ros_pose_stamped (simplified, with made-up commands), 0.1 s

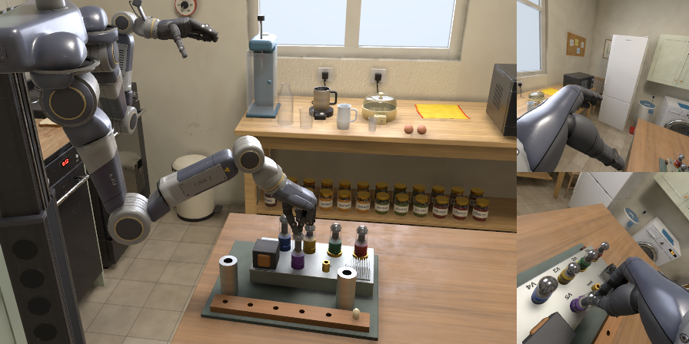R 542 -210 165, 2 -1 -100, 100 -6 2, 0, tips 15 39 125, 18 49 125, 7 44 68, -10 41 60, -21 40 55. L 361 309 512, 58 -60 -54, -81 -44 -38, 96, tips 15 12 123, 21 -106 124, 4 -106 125, -13 -107 122, -28 -104 102. Base. Camera 281 -1220 797, 15 89 -42, 99 -17 -2
right_pose: {position: {x: 0.5424, y: -0.2097, z: 0.1653}, orientation: {x: 0.728, y: 0.686, z: 0.005, w: 0.009}}
right_gripper: {position: 0.0000}
right_thumb: {thumb_x: 0.0149, thumb_y: 0.0385, thumb_z: 0.1252}
right_index: {index_x: 0.0178, index_y: 0.0490, index_z: 0.1249}
right_middle: {middle_x: 0.0065, middle_y: 0.0436, middle_z: 0.0679}
right_ring: {ring_x: -0.0098, ring_y: 0.0410, ring_z: 0.0605}
right_little: {little_x: -0.0210, little_y: 0.0405, little_z: 0.0548}
left_pose: {position: {x: 0.3613, y: 0.3087, z: 0.5121}, orientation: {x: 0.705, y: -0.524, z: 0.471, w: 0.078}}
left_gripper: {position: 0.0960}
left_thumb: {thumb_x: 0.0150, thumb_y: 0.0120, thumb_z: 0.1231}
left_index: {index_x: 0.0211, index_y: -0.1056, index_z: 0.1242}
left_middle: {middle_x: 0.0040, middle_y: -0.1062, middle_z: 0.1253}
left_ring: {ring_x: -0.0126, ring_y: -0.1069, ring_z: 0.1215}
left_little: {little_x: -0.0282, little_y: -0.1044, little_z: 0.1022}
base: {forward: 0.0000, left: 0.0000, turn_left: 0.000}

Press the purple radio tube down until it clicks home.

right_pose: {position: {x: 0.5400, y: -0.2094, z: 0.1505}, orientation: {x: 0.727, y: 0.687, z: -0.004, w: 0.001}}
right_thumb: {thumb_x: 0.0159, thumb_y: 0.0500, thumb_z: 0.1217}
right_index: {index_x: 0.0188, index_y: 0.0412, index_z: 0.1222}
right_middle: {middle_x: 0.0065, middle_y: 0.0433, middle_z: 0.0680}
right_ring: {ring_x: -0.0099, ring_y: 0.0410, ring_z: 0.0596}
right_little: {little_x: -0.0208, little_y: 0.0404, little_z: 0.0545}
left_pose: {position: {x: 0.3637, y: 0.3081, z: 0.5120}, orientation: {x: 0.706, y: -0.524, z: 0.470, w: 0.078}}
base: {forward: -0.0001, left: -0.0001, turn_left: 0.000}
